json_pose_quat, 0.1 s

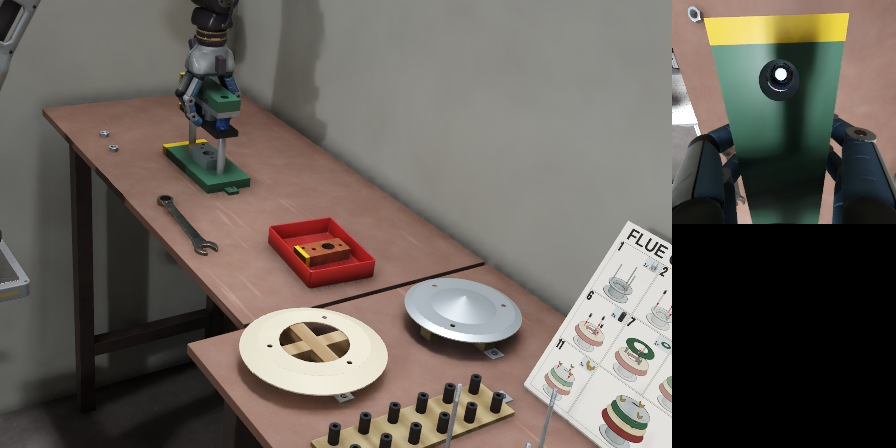R 842 125 981, -1 0 -100, 100 -1 -1, 41, tips 18 -29 146, 18 28 146, -18 29 146, -18 -29 146. Camera 25 -1435 1650, 54 71 -45, 83 -55 10
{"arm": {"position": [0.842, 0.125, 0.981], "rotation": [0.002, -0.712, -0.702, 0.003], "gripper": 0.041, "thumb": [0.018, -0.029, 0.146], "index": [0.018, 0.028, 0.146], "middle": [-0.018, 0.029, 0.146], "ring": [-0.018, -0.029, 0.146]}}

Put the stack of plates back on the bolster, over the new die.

{"arm": {"position": [0.841, 0.125, 0.984], "gripper": 0.026, "thumb": [0.018, 0.004, 0.131], "index": [0.018, -0.018, 0.121], "middle": [-0.018, -0.018, 0.121], "ring": [-0.018, 0.018, 0.121]}}
